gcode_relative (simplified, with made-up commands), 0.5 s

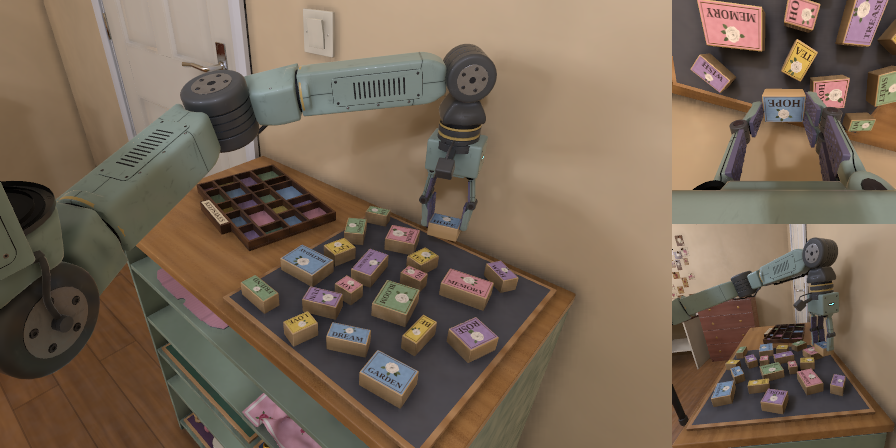R 774 -270 95, 4 0 -100, -7 100 0, 51. Base. Camera 107 -429 494, 73 42 -53, 50 -87 0

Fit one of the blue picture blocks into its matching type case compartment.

G91 G1 X-16.0 Y108.3 Z1.0 A-0.4 B0.3 C-10.4 S40.6
